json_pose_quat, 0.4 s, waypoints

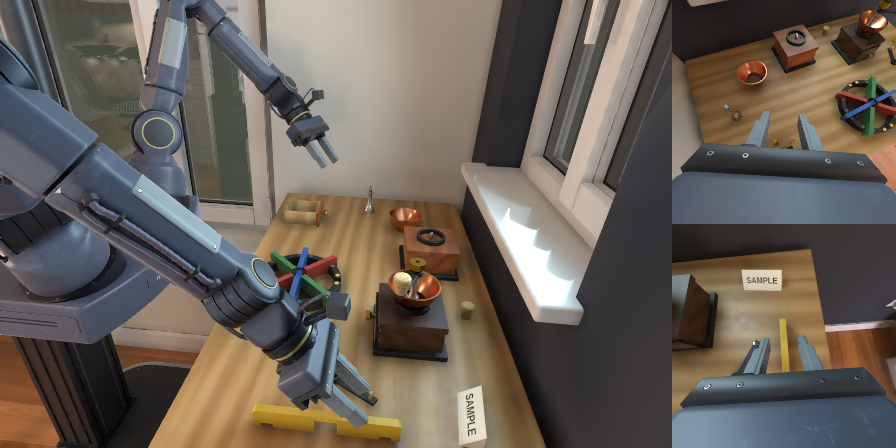R 586 -322 70, 66 0 -75, 0 -100 0, 40. L 464 314 186, 62 -34 -71, -48 -88 0, 40. Base. Camera 584 -686 529, -8 88 -47, 99 11 3
{"right": {"position": [0.586, -0.322, 0.070], "rotation": [0.001, 0.937, 0.002, 0.350], "gripper": 0.040}, "left": {"position": [0.464, 0.314, 0.186], "rotation": [0.094, 0.896, -0.229, 0.370], "gripper": 0.040}, "base": [0.000, 0.000, 0.000]}

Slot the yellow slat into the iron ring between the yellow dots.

{"right": {"position": [0.601, -0.322, 0.028], "rotation": [0.000, 0.937, 0.002, 0.349], "gripper": 0.028}}
